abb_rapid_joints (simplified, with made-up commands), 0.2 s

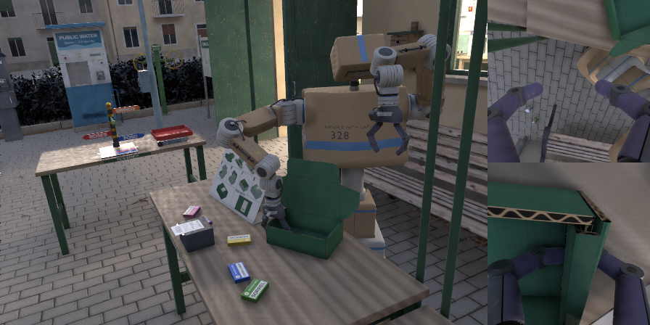R joints 89 49 -122 113 -59 -10 -97, 291 -327 41, -6 2 -100, -39 -92 0, 4, tips 0 -10 128, 0 10 132. L joints 144 -7 -118 77 -67 53 -142, 396 54 413, 10 1 -99, -70 -71 -7, 59, tips 0 38 138, 0 -38 139. Torso joints 504. Base. Camera 1568 -209 800, -93 -16 -33, -14 99 -8
T_ROB_R: MoveAbsJ [88.8,49.0,-122.3,112.9,-59.2,-10.4,-96.8], v10, fine, tool0;
T_ROB_R: g_MoveTo 3.9;
T_ROB_R: Set_thumb [0.0,-10.3,127.8];
T_ROB_R: Set_index [0.0,10.2,131.8];
T_ROB_L: MoveAbsJ [144.3,-7.1,-118.4,77.5,-67.4,52.9,-141.6], v10, fine, tool0;
T_ROB_L: g_MoveTo 59.3;
T_ROB_L: Set_thumb [0.0,38.3,138.3];
T_ROB_L: Set_index [0.0,-37.7,138.8];
Set_torso [503.7];
Set_base [0.0,0.0,0.0];

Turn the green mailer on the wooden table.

T_ROB_R: MoveAbsJ [89.3,49.1,-123.0,111.1,-59.1,-9.3,-104.9], v50, fine, tool0;
T_ROB_R: g_MoveTo 0.0;
T_ROB_R: Set_thumb [0.0,0.5,119.9];
T_ROB_R: Set_index [0.0,-3.9,124.4];
T_ROB_L: g_MoveTo 59.1;
T_ROB_L: Set_thumb [0.0,39.1,138.2];
T_ROB_L: Set_index [0.0,-37.6,138.5];
